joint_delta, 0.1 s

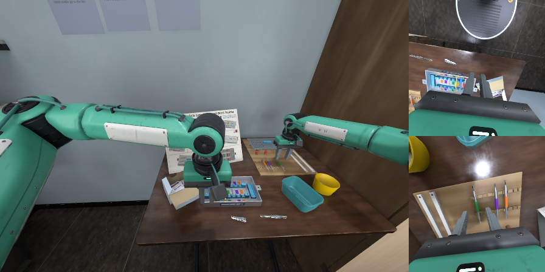R joints 105 49 -116 71 -76 80 20, 697 -438 835, 0 0 -100, 1 100 0, 42. L joints 109 17 -88 118 109 -88 101, 388 -22 952, 0 0 -100, 1 100 0, 14. Torso joints 481. Base. Camera 146 -5 1297, 86 -3 -50, -4 -100 0

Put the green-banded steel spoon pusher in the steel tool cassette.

R492502500504495487497476 B500500500
